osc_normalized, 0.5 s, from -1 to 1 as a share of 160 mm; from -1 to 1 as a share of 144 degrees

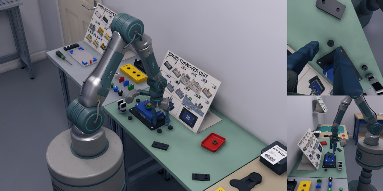R 440 -42 921, -1 1 -100, -47 88 2, 47. Base. Camera -745 -1081 2218, 59 56 -58, 68 -74 -2

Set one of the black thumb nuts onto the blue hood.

[-0.053, -0.066, -0.104, -0.001, -0.001, 0.112, -0.05, 0.000, 0.000, 0.000]
